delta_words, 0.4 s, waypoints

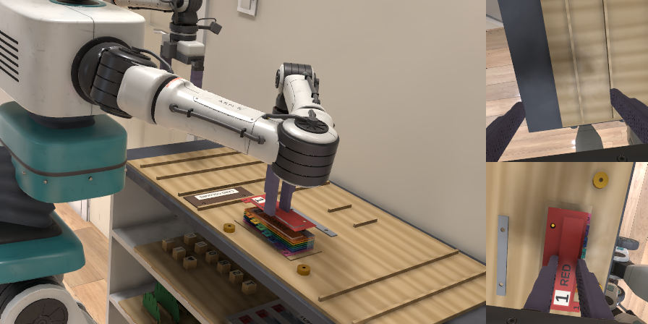R 126 522 1154, 0 100 0, -81 0 -59, 27. L -114 446 1537, 0 100 0, 59 0 -81, 128. Base. Camera 1399, 4 35 94, 99 -11 0

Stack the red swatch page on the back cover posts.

R down 3 tipaway 0 close 8
